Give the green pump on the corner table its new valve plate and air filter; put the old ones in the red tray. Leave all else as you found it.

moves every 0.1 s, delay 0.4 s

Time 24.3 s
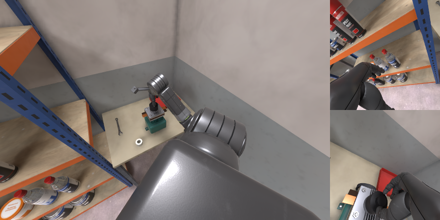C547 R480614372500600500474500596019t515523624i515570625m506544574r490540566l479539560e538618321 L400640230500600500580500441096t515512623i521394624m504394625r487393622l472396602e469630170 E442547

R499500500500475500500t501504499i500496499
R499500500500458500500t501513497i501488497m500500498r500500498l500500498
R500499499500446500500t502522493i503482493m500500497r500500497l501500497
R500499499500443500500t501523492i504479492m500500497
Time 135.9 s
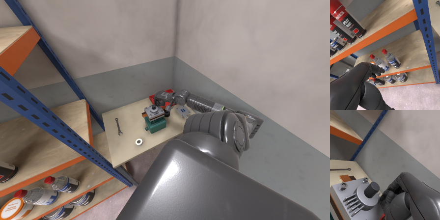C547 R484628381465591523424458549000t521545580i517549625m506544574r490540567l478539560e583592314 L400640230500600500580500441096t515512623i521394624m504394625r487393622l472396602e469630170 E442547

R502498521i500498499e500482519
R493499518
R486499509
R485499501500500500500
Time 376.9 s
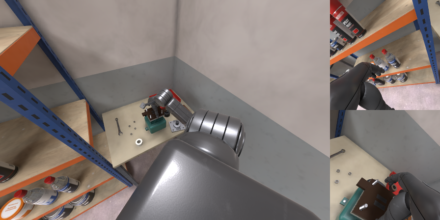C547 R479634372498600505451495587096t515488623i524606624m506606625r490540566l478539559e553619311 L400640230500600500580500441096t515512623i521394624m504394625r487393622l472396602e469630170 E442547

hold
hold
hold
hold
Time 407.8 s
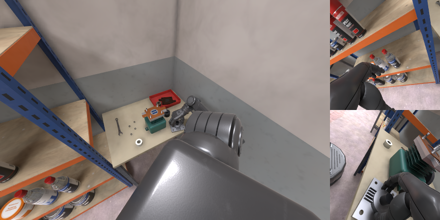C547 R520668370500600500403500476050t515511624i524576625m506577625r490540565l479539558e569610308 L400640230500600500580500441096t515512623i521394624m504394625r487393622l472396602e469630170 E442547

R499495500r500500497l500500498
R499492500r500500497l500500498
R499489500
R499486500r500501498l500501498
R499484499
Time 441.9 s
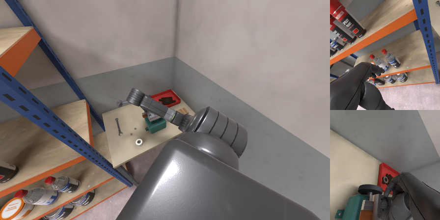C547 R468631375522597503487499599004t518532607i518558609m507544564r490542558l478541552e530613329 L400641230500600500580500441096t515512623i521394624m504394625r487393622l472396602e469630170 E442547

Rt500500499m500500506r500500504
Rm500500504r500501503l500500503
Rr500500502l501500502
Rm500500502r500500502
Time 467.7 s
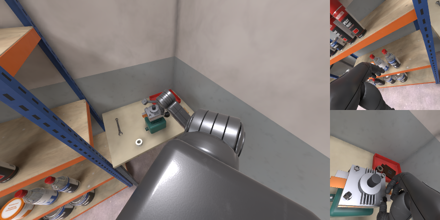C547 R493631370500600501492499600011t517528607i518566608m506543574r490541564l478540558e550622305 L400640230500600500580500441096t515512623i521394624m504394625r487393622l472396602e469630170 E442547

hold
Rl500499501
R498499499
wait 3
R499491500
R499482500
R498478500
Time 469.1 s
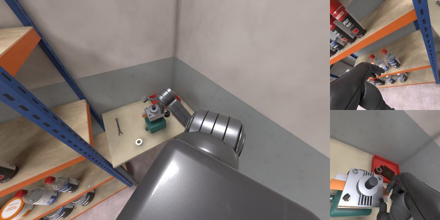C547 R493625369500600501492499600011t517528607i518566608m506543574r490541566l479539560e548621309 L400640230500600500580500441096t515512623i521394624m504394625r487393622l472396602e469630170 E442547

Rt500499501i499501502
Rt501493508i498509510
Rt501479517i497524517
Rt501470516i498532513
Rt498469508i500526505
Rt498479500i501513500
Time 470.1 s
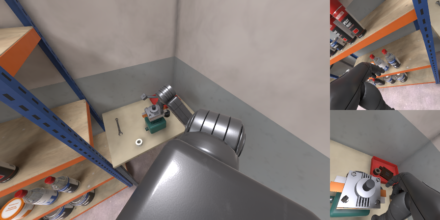C547 R493623369500600501492499600062t517495625i515600625m506543574r490541566l479539560e548621310 L400640230500600500580500441096t515512623i521394624m504394625r487393622l472396602e469630170 E442547

R496489498
R493481497500500499500t500503501i500497501
R485479494501501495500t500508502i500492502e489489528
R476485491503502491500t500511501i500489501e506467550
R469487490504500491500t500512501i500488501e521438572
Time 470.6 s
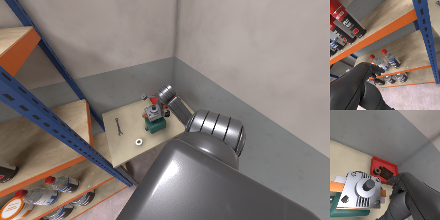C547 R493622369500600500492500600072t515488623i515606624m506543574r490541566l479539560e548621310 L400640230500600500580500441096t515512623i521394624m504394625r487393622l472396602e469630170 E442547

R478494492503501492500t500510500i500489500e529414578
R489500492501503492500t500510500i500488500e517413566
R492502492500503492500t500510500i500489500e499430548
R492500493500503493500t500510500i500489500e488446534
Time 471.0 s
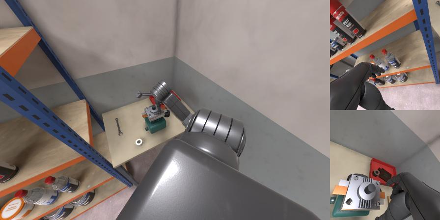C547 R485616366508600504492496600055t515499625i515594625m506543574r490541566l479539560e549609328 L400641231500600500580500441096t515512623i521394624m504394625r487393622l472396602e469630170 E442547

R488499493501502494500t500509500i500488500e480458526
R488499493501502494500t500509500i500488500e478462522
R491500495501502494500t500509500i500494500e479465518
R493500496501502495500t500509500i500494500e480465515
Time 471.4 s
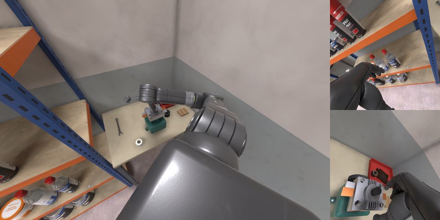C547 R482616364518598506494495600038t515509625i515581626m506543574r490541566l479539560e550582348 L400640230500600500580500441096t515512623i521394624m504394625r487393622l472396602e469630170 E442547

R492501495501501495500t500500499i500496499e476469512
R491500495501501494500t500504498i500491498m500500499r500500498l500500499e474470511
R490501496502502493500t500504500i500499500m500500501r500499500l501500500e470474509
R486506494503503493500t500504500i500498500m500501500e463480507
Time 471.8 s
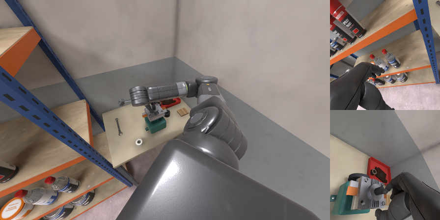C547 R479616362527596507498493600020t515521625i515570626m506543574r490541566l479539560e542568356 L400641230500600500580500441096t515512623i521394624m504394625r487393622l472396602e469630170 E442547

R485512493502502494500t501506499i501496499m500500498r500500498l500500498e464488504
R490516494501501496500t500502500i500501500m500500501r500500501l500500501e474497501
R496515497t500502500i500499500m500500501r499500500l499500500
Rt499498501i499504501r500500502l500500501
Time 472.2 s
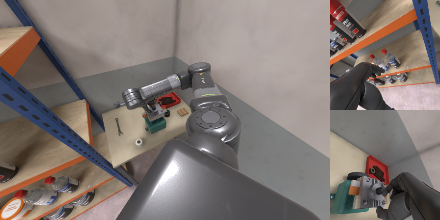C547 R476617360534594509500491600014t515525624i515565625m506543574r491540566l479539559e530558359 L400640230500600500580500441096t515512623i521394624m504394625r487393622l472396602e469630170 E442547

Rt499499501
hold
hold
hold
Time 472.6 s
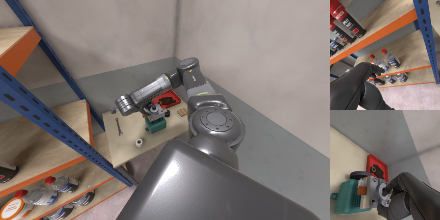C547 R474622359538592509501490599011t515528624i516564625m506543574r490540566l478539559e524558360 L400641230500600500580500441096t515512623i521394624m504394625r487393622l472396602e470630170 E442547

hold
hold
hold
hold
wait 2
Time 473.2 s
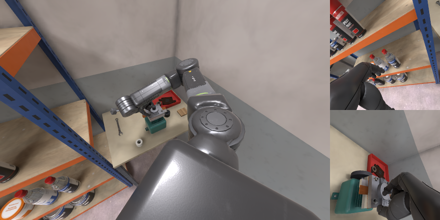C547 R473622359538592509501490599013t515527625i515566625m506544574r491540566l479539559e524558360 L400641230500600500580500441096t515512623i521394624m504394625r487393622l472396602e469630170 E442547

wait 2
R500505500499500500500
R500510501
R501512501499500500500
R500510500499500500500
R500508499
R499507499
hold
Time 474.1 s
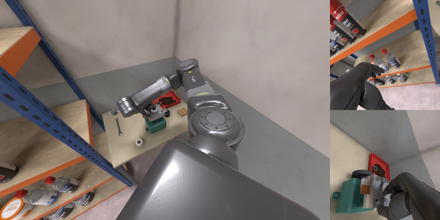C547 R474625359538592508501491600013t515527625i515566625m506544574r491540566l479539559e524559360 L400641230500600500580500441096t515512623i521394624m504394625r487393622l472396602e469630170 E442547

hold
hold
Rt501501499
hold
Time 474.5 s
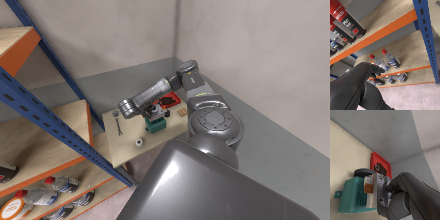C547 R474629359537592507501492600013t515527625i515566625m506544574r491540566l479539559e524560359 L400641230500600500580500441096t515512623i521394624m504394625r487393622l472396602e469630170 E442547

R500499499
hold
hold
hold
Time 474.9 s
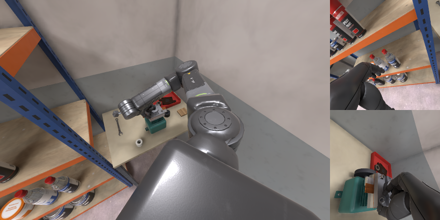C547 R474629359537592507501492600012t515528624i515566625m506544574r491540566l479539559e524560359 L400641230500600500580500441096t515512623i521394624m504394625r487393622l472396602e469630170 E442547

Rt500503500i500496500
hold
Ri500495500
Rt499503500i500495500
Ri501495500
Rt500499500i501495500
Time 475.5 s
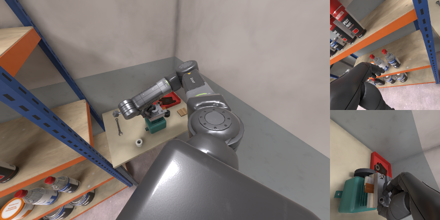C547 R474629359537592507501492600010t515529624i515564625m506544574r491540566l479539559e524560359 L400641230500600500580500441096t515512623i521394624m504394625r487393622l472396602e469630170 E442547

Ri500495500
Rt501502500i500498499
Rt501507499i501494498m500500498r499500498l500500499
Rt501508498i501494497m500500497r500500497l501500497
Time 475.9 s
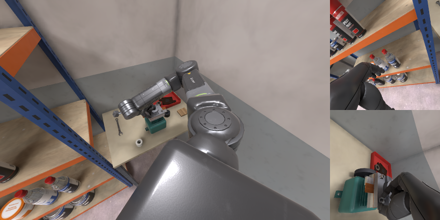C547 R474629359537592507501492600005t515531624i516558626m506544574r491540566l479539559e524560359 L400641230500600500580500441096t515512623i521394624m504394625r487393622l472396602e469630170 E442547

Rt501508498i501494498m500500497
Ri501494498m500500497r500500497
R499499499m500500497r500500497l500500498
Rm500500497l500500498
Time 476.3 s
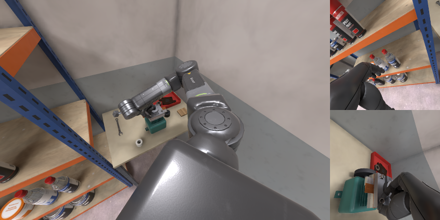C547 R474629359537592507501492600004t515531624i516556625m506544573r490540565l479539559e524560359 L400641230500600500580500441096t515512623i521394624m504394625r487393622l472396602e469630170 E442547

Rm500500497r500500497l500500498
Rm500500497l500501498
Rt501508498i501493498m500500497r500501498
R499498499m500500497r500501498l500501498
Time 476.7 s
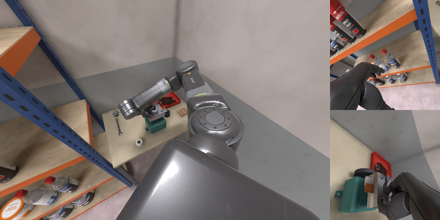C547 R474629359537592507501492600003t515532624i516556625m506544570r490540562l479539556e524560359 L400641230500600500580500441096t515512623i521394624m504394625r487393622l472396602e469630170 E442547

R498498499t501507499
R498497499m500501498r499501499l500501499
R497496499
R498495499
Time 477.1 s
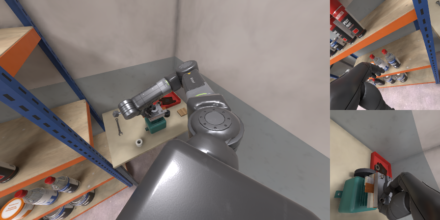C547 R474629359537592507501492600003t515532624i516556625m506544566r491541559l479540553e524560359 L400641230500600500580500441096t515512623i521394624m504394625r487393622l472396602e469630170 E442547

R498494499t501506498i501495498r500501499
R499492500t500504499i500497499m500499502r500501501l500500501
R499490500m500499503
R499489499m500499503r500500502l501499502
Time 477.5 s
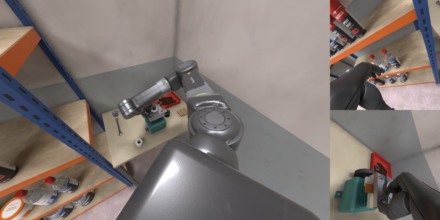C547 R473628359537592507500492600004t515532625i516556625m506545564r490541558l478541552e523560359 L400641230500600500580500441096t515512623i521394624m504394625r487393622l472396602e469630170 E442547

R499489499
R499492499
hold
hold
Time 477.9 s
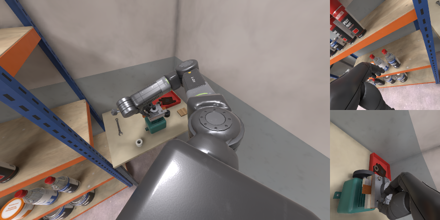C547 R473624359537592507501492600004t515532624i516557626m506544566r490542559l478541553e524559360 L400641230500600500580500441096t515512623i521394624m504394625r487393622l472396602e469630170 E442547

hold
R493503498499499503500
R485507496498497507500
R477511495497495512500
R471515494496493515500
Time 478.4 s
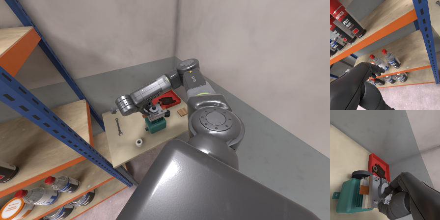C547 R473623359537592507501492600004t515532624i516557626m506544567r490542560l479540554e524558360 L400641230500600500580500441096t515512623i521394624m504394625r487393622l472396602e469630170 E442547

R467517493496492517500e500504500
R466519492495492518500e498505499
R466518493495492518500t501505498i501494498
R468519494495492518500t501506498
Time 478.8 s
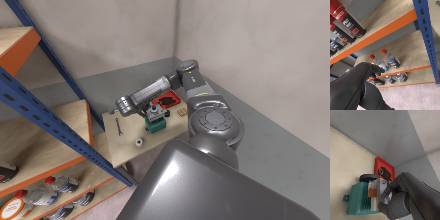C547 R463628357522598505494496600004t515532624i516557626m506544567r490542560l479540554e524560359 L400641230500600500580500441096t515512623i521394624m504394625r487393622l472396602e469630170 E442547

R471520495496493519500t501507498i501493498m500500499r500500499l500501499
R474522495496493519500i501492497m500501498r500501498l500501498
R476525495496494516500t501508498m500500497r500501497
R478531495497494513500m500501497l500501498
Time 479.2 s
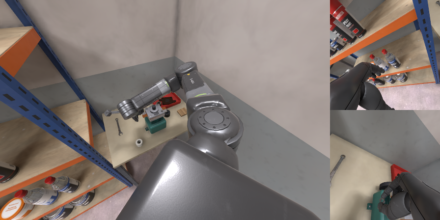C547 R450636355498600500484500599003t515533624i516557625m506544567r490542560l479540554e524562359 L400641230500600500580500441096t515512623i521394624m504394625r487393622l472396602e469630170 E442547

R481541496e486518496
R486549497499499504500
R492552498500500501500
R497549498
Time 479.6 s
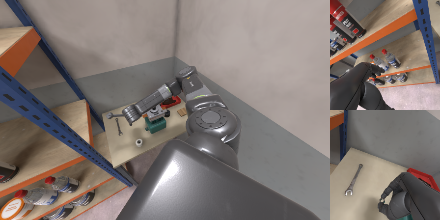C547 R440646353479597494476501597003t515533624i516556625m507545564r490543557l478542552e524567358 L400641230500600500580500441096t515512623i521394624m504394625r487393622l472396602e469630170 E442547

R500539499
R500527499
R500515500e494506497
R500509499
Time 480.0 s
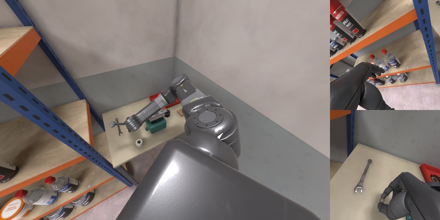C547 R437666352477597493476501597003t515533624i516556625m507545563r490543557l478542551e518577355 L400641230500600500580500441096t515512623i521394624m504394625r487393622l472396602e470630170 E442547

hold
R500501499
hold
hold
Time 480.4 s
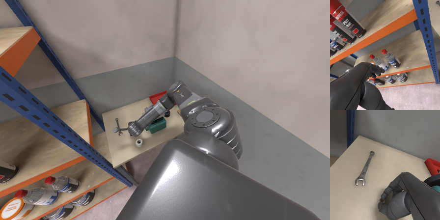C547 R437672352477597494476501597003t515533624i516556625m507545563r490543557l478542551e515581353 L400641230500600500580500441096t515512623i521394624m504394625r487393622l472396602e469630170 E442547

Rt500507498i501494498r500501499
Rt500504499i500497499r500500499
Rt500501500i500499500r500499500
Rt500499500i500501500r500500501
Rt500498500
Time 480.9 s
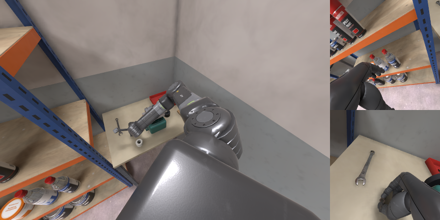C547 R437672352477597494476501597004t515533624i516556625m507545563r490543556l478542551e515581353 L400641230500600500580500441096t515512623i521394624m504394625r487393622l472396602e469630170 E442547

Rt500498500i500501500
Rt501498500i500502500
Rt500496500i499504500
Rt500497500i499505500m500500501r500499501l500500501
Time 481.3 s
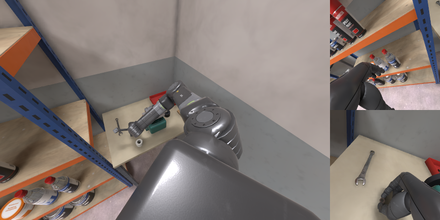C547 R437672352477597494476501597006t515531624i516558625m507545563r490543557l478542551e515581353 L400641230500600500580500441096t515512623i521394624m504394625r487393622l472396602e469630170 E442547

Rt500499500i499505500m500498504r500500503l501498503
Rt500501500m500497505r500498506l501497504
Ri500502500m500500505r500499504l500499504
R500495499m500500504l500500503
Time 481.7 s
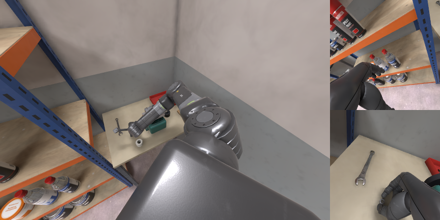C547 R437672352477597494476501597012t515527624i515562625m507545564r490542558l478542552e515581353 L400641230500600500580500441096t515512623i521394624m504394625r487393622l472396602e469630170 E442547

R500490499i500501500m500500503r500500502l500500503
R499484500m500499503r500499503
R499481500m500500502l501499502
R499485499m500500502l500500501
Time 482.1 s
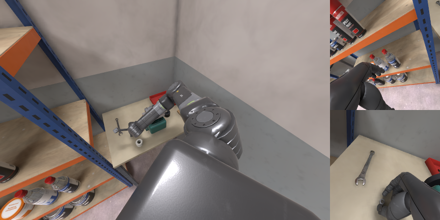C547 R437672352477597494476501597011t515528624i515565625m507544569r490541562l478540556e515581353 L400641230500600500580500441096t515512623i521394624m504394625r487393622l472396602e469630170 E442547

Rm500500502r500500501l500500501
Rm499501502l500500501
hold
hold
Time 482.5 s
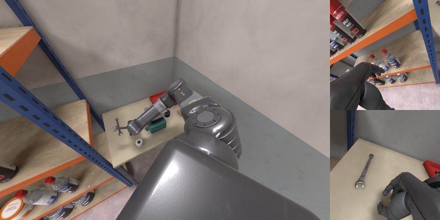C547 R437666352477597494476501597011t515528624i515565625m507543572r490540565l479539559e517578355 L400641230500600500580500441096t515512623i521394624m504394625r487393622l472396602e469630170 E442547

Re503503499
Re510512496
Re516520493
Re518524490
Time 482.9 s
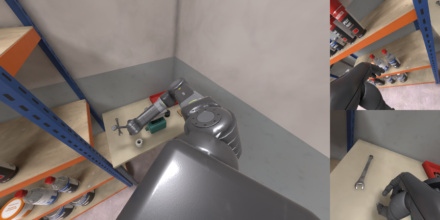C547 R437666352477597494476501597011t515528624i515566625m506544574r490540566l479539560e517578355 L400641230500600500580500441096t515512623i521394624m504394625r487393622l472396602e469630170 E442547

Re517524489
Re516524487
Re515524486
Re514524484
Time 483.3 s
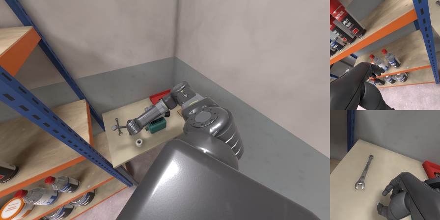C547 R437666352477597493476501597011t515528624i515566625m506544574r490540566l479539560e522584352 L400640230500600500580500441096t515512623i521394624m504394625r487393622l472396602e469630170 E442547

Re513525483
Re512526481
Re511527479
Re510527476
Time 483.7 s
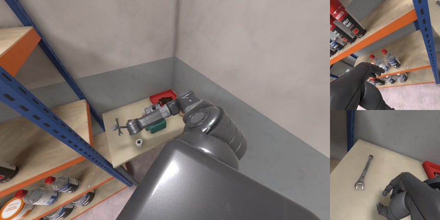C547 R437666352477597493476501597011t515528624i515566625m506544574r490540566l479539560e527594347 L400641230500600500580500441096t515512623i521394624m504394625r487393622l472396602e469630170 E442547

Re508527474
Re507528471
Re505528468
Re502528466
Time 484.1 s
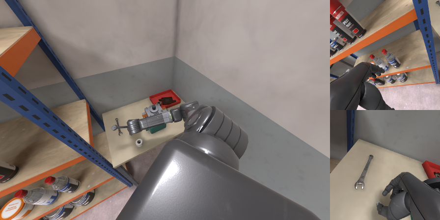C547 R437666352477597493476501597011t515528624i515566625m506544574r490540566l479539560e532603339 L400640230500600500580500441096t515512623i521394624m504394625r487393622l472396602e469630170 E442547

Re500526464
Re497526461
Re494524459
Re490523458
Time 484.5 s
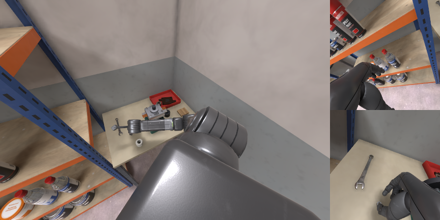C547 R437666352477597493475501597011t515528624i515566625m506544574r490540566l479539560e534614328 L400641230500600500580500441096t515512623i521394624m504394625r487393622l472396602e469630170 E442547

Re487521457
Re485517458
R500499500
R500500500e494504486
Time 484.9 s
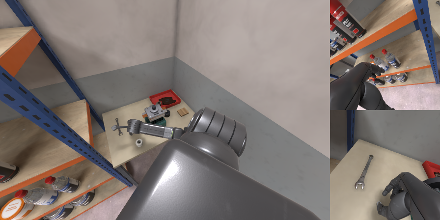C547 R437666352477597493475501597011t515528624i515566625m506544574r490540566l479539560e531623312 L400641230500600500580500441096t515512623i521394624m504394625r487393622l472396602e469630170 E442547

hold
hold
hold
Ri500501500
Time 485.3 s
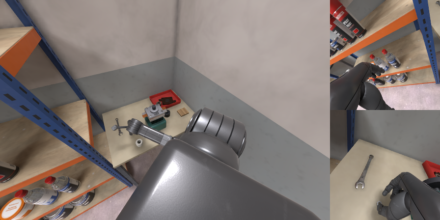C547 R438666352477597494476500597011t515528624i515566625m506544574r490540566l479539560e528628302 L400641231500600500580500441096t515512623i521394624m504394625r487393622l472396602e470630170 E442547

Rt500494502i499508502
Rt500481502i499522502
Rt500468500i500529500
Rt500467497i500531496
Rt500476497i501520496
hold
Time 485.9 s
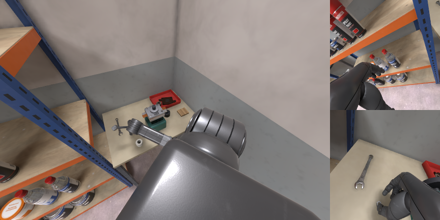C547 R437666352477597494476500597017t515525625i515570627m506544574r490540566l479539560e527628301 L400641231500600500580500441096t515512623i521394624m504394625r487393622l472396602e469630170 E442547

hold
hold
hold
hold
